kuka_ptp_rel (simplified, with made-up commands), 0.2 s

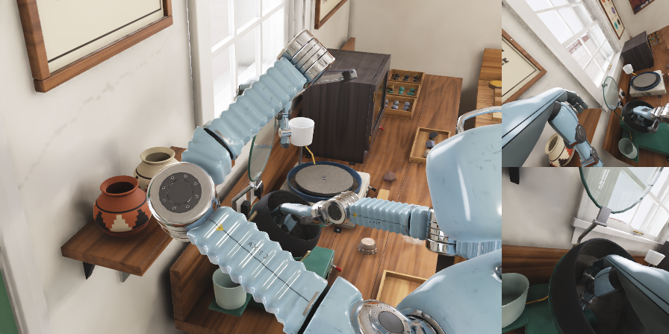R joints 65 21 -61 33 -107 24 -156, 750 -44 176, -3 36 -93, 99 10 1, 45, tips 16 59 127, 25 120 128, 7 120 127, -11 120 122, -28 124 106. L joints 101 57 -49 100 71 -99 60, 532 91 630, 0 0 -100, -100 0 0, 108, tips 16 -23 126, 25 -155 127, 6 -155 127, -11 -156 122, -28 -156 103. Torso joints 621. Camera -360 528 1091, 80 -36 -49, -41 -91 -1

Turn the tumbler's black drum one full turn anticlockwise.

R: PTP_REL {A1 -0.30, A2 3.72, A3 -1.39, A4 6.57, A5 -4.17, A6 1.33, A7 6.83}
L: PTP_REL {A1 0.04, A2 -0.04, A3 -0.01, A4 0.02, A5 -0.01, A6 -0.05, A7 0.05}
